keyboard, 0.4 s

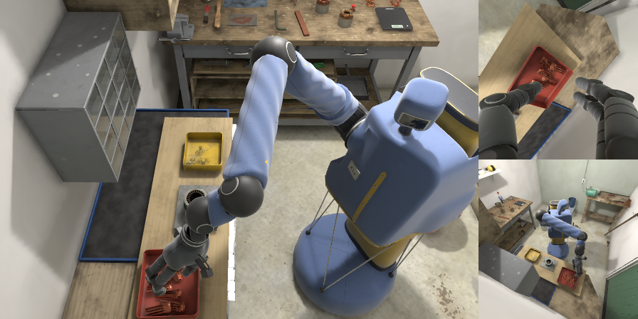R -166 927 345, -35 92 -15, -75 -37 -55, 59, tips 0 -42 176, 15 40 178, -15 40 178. Camera 1143, 0 79 61, 100 0 0

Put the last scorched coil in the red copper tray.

> d42 r16 w51 k6 q2 l5
